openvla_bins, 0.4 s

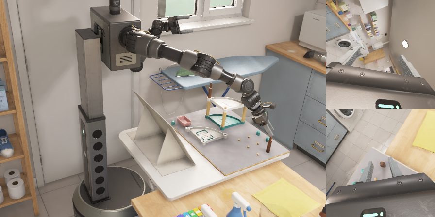R 553 117 1846, 55 80 23, -30 45 -84, 44. L 163 -520 2217, 96 -4 -27, -25 -52 -82, 110. Base. Camera 2010, 4 -87 -48

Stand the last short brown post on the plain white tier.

129 138 133 128 128 128 101 128 128 128 128 128 128 255 128 128 128
